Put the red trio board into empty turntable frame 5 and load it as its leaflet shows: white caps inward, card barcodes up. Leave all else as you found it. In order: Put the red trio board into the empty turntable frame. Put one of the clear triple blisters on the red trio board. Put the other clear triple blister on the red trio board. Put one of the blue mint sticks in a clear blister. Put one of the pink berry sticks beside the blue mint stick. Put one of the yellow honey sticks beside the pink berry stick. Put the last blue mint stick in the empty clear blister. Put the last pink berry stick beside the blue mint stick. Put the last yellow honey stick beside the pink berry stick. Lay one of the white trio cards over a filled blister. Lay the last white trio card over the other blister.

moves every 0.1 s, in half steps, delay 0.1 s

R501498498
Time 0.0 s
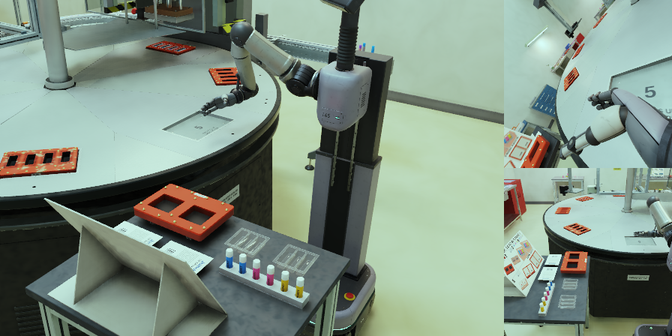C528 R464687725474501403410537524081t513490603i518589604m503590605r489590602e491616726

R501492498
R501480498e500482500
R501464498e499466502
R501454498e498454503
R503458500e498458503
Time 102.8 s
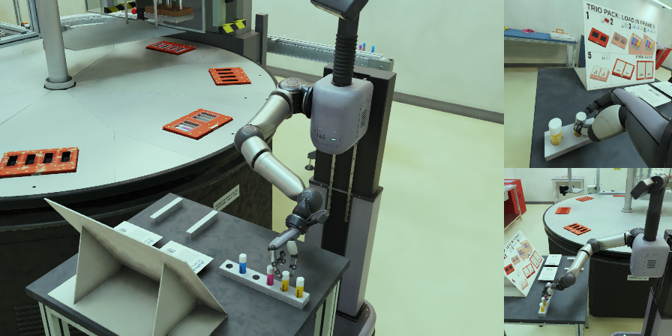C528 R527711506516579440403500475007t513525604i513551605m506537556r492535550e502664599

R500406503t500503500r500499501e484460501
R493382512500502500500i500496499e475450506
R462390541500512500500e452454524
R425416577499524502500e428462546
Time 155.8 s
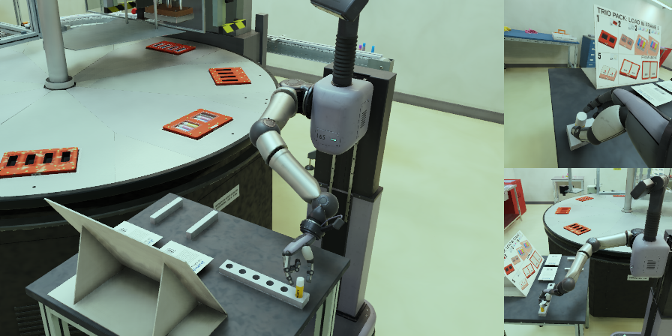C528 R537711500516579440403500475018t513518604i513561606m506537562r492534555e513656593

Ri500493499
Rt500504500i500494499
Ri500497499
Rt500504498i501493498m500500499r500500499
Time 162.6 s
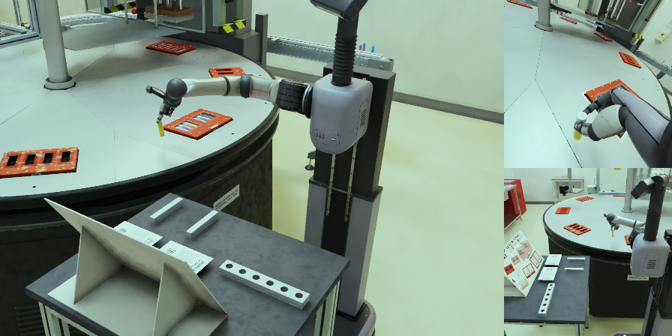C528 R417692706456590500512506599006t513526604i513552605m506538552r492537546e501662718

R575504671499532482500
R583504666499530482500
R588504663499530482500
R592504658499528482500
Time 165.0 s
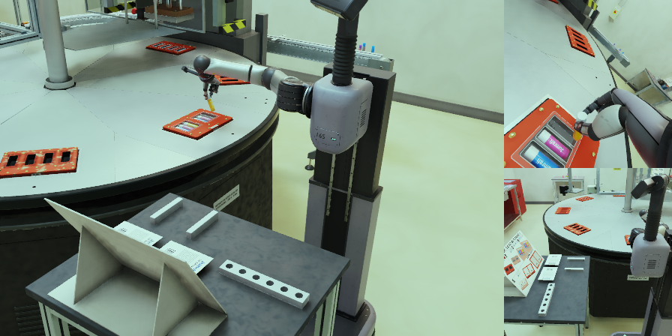C528 R454695773484598509552500585006t513526604i513552605m506538552r492537546e521658727

hold
hold
R498514499498500496500
R497532500498500493500
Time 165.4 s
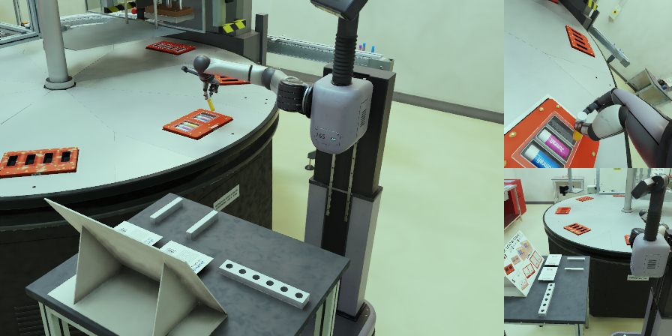C528 R453695773484598509552500585006t513526604i513552605m506538552r492537546e521658727

R494552501496500492500
R493558502
R488552506t500507498
R480540510
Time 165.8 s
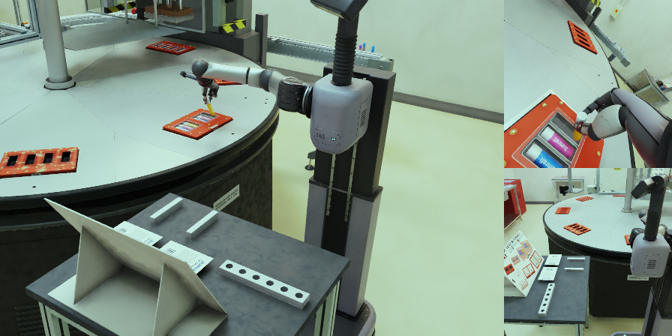C528 R453702774488599507552500585006t513526604i513552605m506538552r492537546e518661726

R473532512
R473528512
R481528508
R490526503
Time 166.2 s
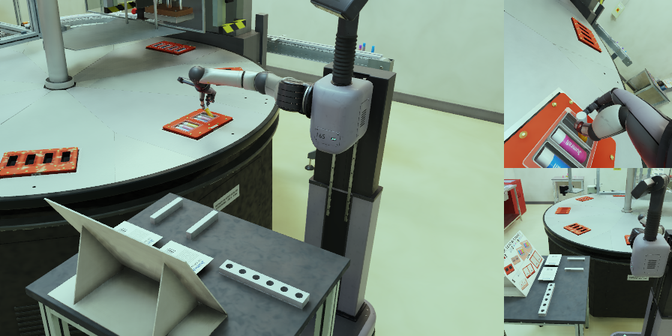C528 R449708776488599507552500585006t513526604i513552605m506538552r492537546e512662724

R502520497
R510514493
R510508493
R508504493
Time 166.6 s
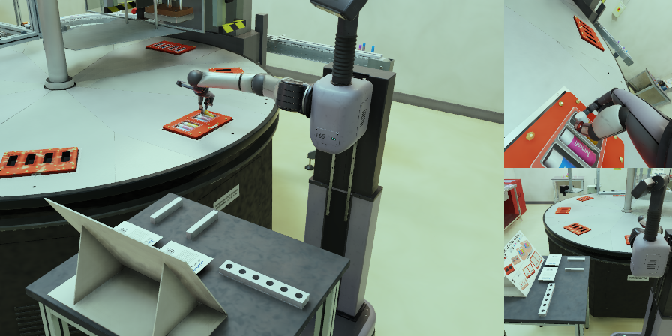C528 R449712776488599507552500585006t513526604i513552605m506538552r492537546e513663724

hold
hold
hold
hold
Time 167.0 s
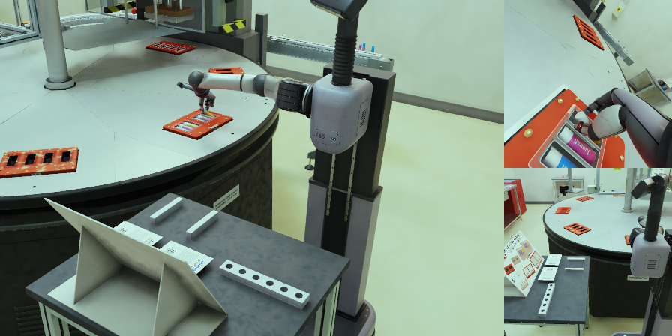C528 R449712776488599507552500585006t513526604i513552605m506538552r492537546e513663724

hold
Rt500504499i501496499
R501498498t499500500i500499500
Rt500498500i500502500
Rt500497500i500503500
Rt500496500i500504500
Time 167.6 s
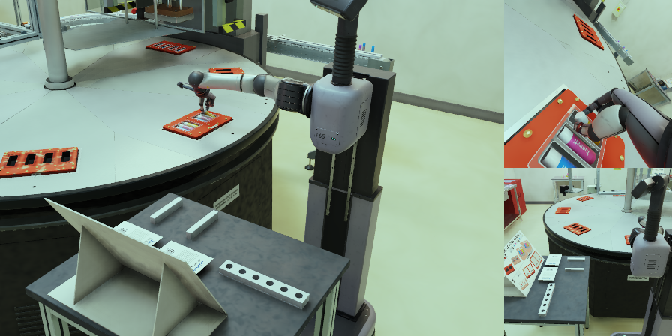C528 R449712776488599507552500585009t513524604i513554606m506538552r492537546e513663724

Rt500496500i500505500m500500502r500499502
Rm500499505r500498505
Rr500498506
Rm500500505r500498505
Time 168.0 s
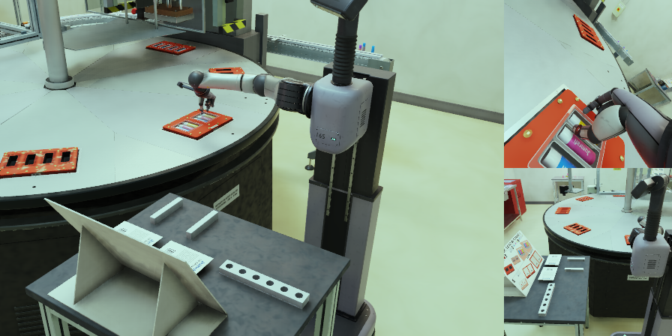C528 R449712776488599507552500585015t512521604i513559606m506537556r492535551e513663724

Rm500500505r500499504
hold
Rm499500503r500500502
hold
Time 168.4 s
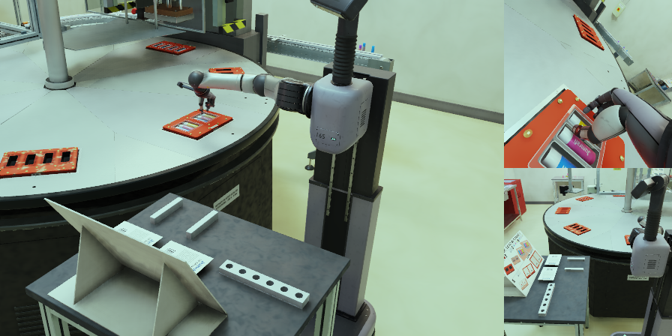C528 R449712776488599507552500585015t512520604i513559606m505537562r492534555e513663724

hold
R501480496
R501462496
R501450496
R501448498
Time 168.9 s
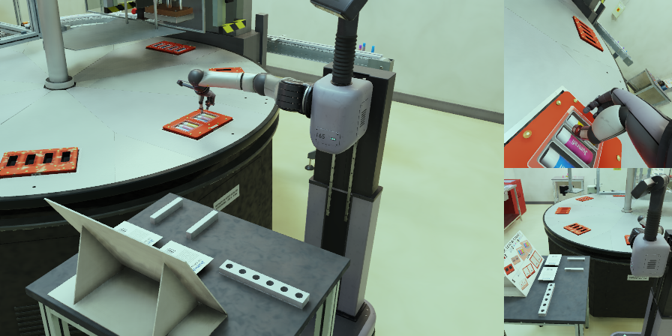C528 R449708776488599507552500585015t512520604i513559606m505537562r492534555e514662725

R501462498
hold
hold
hold
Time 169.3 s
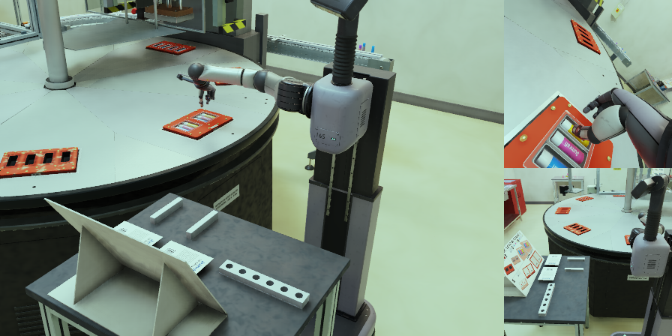C528 R449704776488599507552500585015t512520604i513559606m505537562r492534555e514660725

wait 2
Rt500497501i500504501m500500504
Rt500487502i500514502m499503519
Rt500477500i503522500m499522536
Rt500474498i506523497m501544537
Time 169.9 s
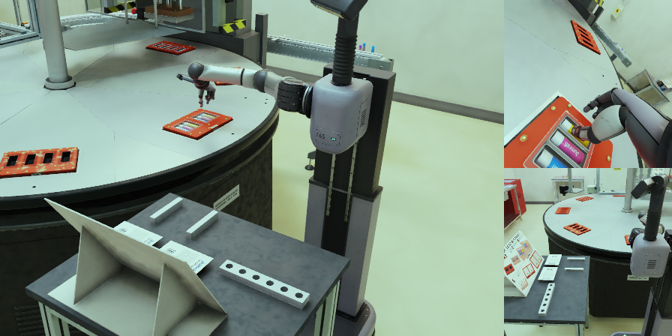C528 R449704776488599507552500585028t512513606i513569608m504537574r492534555e514660725

Rt500481497i505516497m502544523
Ri504509498m501530507
Rm500516500
hold
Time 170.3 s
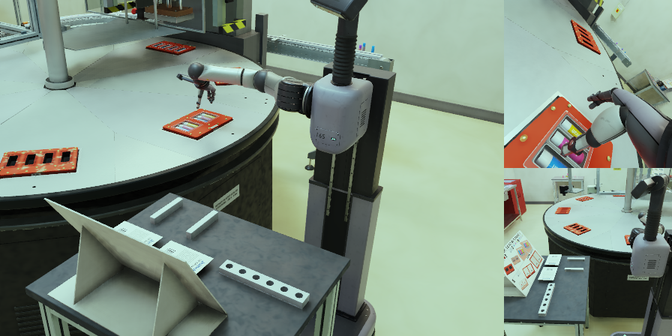C528 R449704776488599507552500585081t512491603i519589604m506584606r492534555e514660725

hold
hold
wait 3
R495496476497500500500t500505501i500498501m500497500
R487494450496500502500t500516501i500489501m500489500e497514498
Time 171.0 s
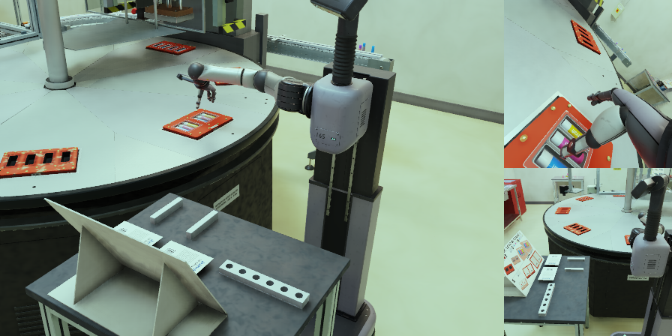C528 R449704776488599507552500585081t512490603i520589604m505589605r492534555e514660725

R474494411492500504500t500516501i500488501m500488500e495516496
R464492378489500504500t500513500i500488500m500488500e490520493
R454490351485498506500t500513500i500489500m500488500e482500494
R450490336484498505500t500515500i500489500m500488500e475478494
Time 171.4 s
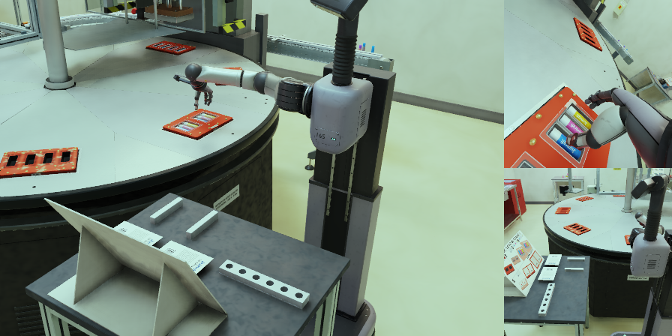C528 R445703763486599503552505585056t512507604i520575605m505575605r492534555e513662724

R452490327482498507500t500514500i500489500m500488500e465454494
R454492324481498506500t500505500i500489500m500488500e457434491
R458494322481498506500t500503500i500489500m500490500e451426486
R462496320481498506500t500502500i500494500m500495500
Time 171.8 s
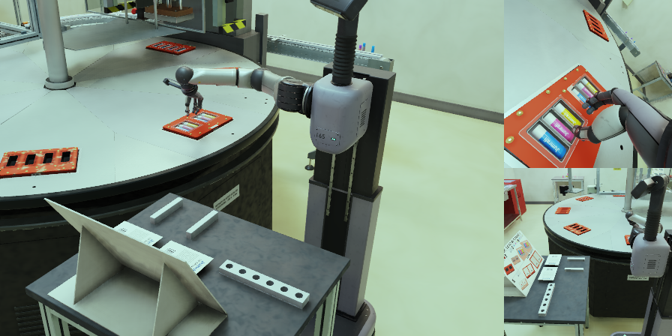C528 R437701736482598494550514585028t512520604i520561606m505560605r492534555e508654723

R463498318481500506500t500503500i500496500m500497500
R466500318481500506500t501507499i500495499m500496499r500500499
R469500317481498506500t500501500i500499500m500499500r500500501
R472500317481498506500r500500501e431486456
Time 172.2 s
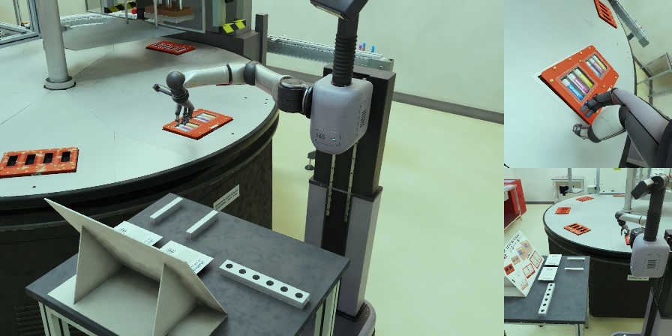C528 R431701708479596484549524583017t513525604i520554605m505555605r492534555e498652718

R476500318481498506500e430482450
R481502318481498506500t500499500
R483506318481498506500r500500499
R486506318481498506500
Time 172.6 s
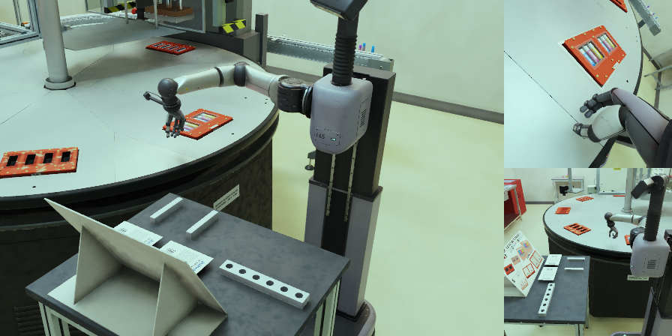C528 R426702679476594475548534581020t512523604i520555606m505556605r492534556e487650710

R488508319480498507500
R493508318481498508500
R496510318481498508500
R501510318481498508500
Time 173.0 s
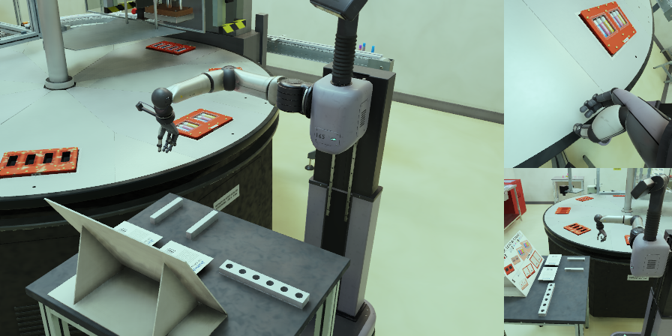C528 R424703651473590465545544578020t512523604i520555606m505556605r492534555e477651698

R503512318481498506500
R507512320481498506500
R509514320481498506500
R514514321481498508500
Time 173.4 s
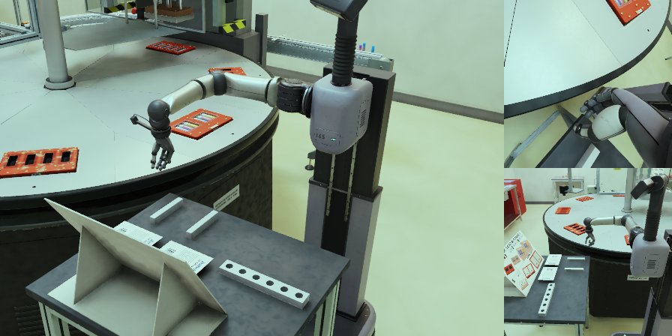C528 R424705622470585456543553573020t512523604i520555606m505556605r492534555e469650681

R517516323481498508500
R519516330481498508500
R521516344482498507500
R520514363485498506500
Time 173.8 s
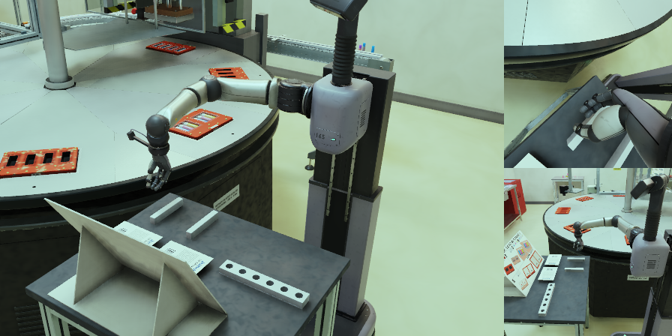C528 R426708594467579448540561568020t512523604i520555606m505556605r492534555e465649662

R519512384486500505500
R515510406489500504500
R513508430e508512446
R510504450495498504500e506512462
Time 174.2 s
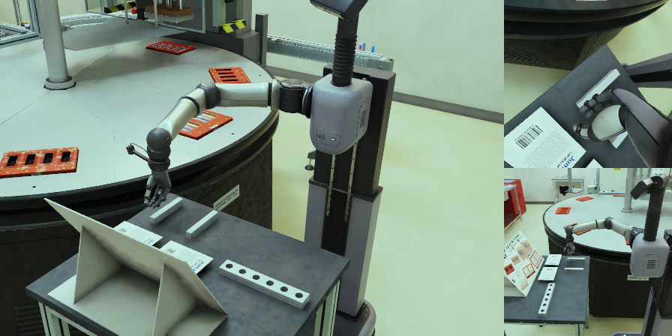C528 R429710576466575443538567564020t512523604i520555606m505556605r492534555e466650650

R507500470
hold
R501498496
hold
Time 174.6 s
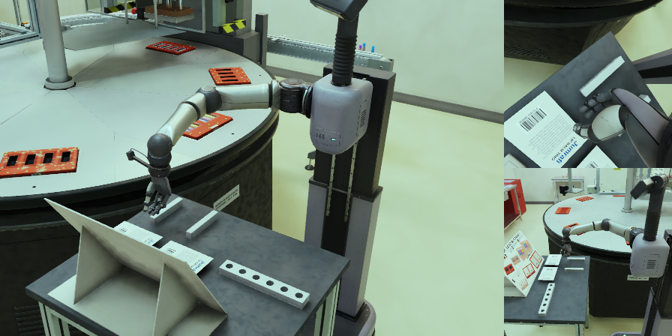C528 R429710571465573441537568563020t512523604i520555606m505556605r492534555e466651647

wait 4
R504498501
R505498504
hold
hold
